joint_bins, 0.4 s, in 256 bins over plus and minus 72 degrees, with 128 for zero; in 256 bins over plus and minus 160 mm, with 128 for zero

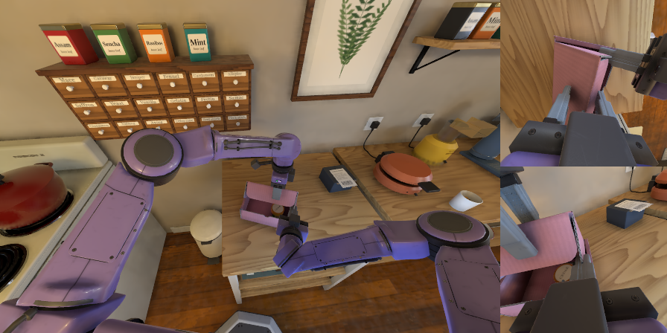R joints 86 31 58 125 -137 -122 164, 498 -106 104, 94 -14 -32, -16 -99 -3, 2. L joints 114 0 58 70 -30 -85 -16, 537 -39 162, 0 0 -100, -99 13 0, 47. Torso joints 784. Base. Camera 131 11 664, 72 10 -69, 13 -99 0

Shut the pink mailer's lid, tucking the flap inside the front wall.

128 128 129 128 129 127 128 46 128 128 128 127 129 127 128 126 128 128 128 128
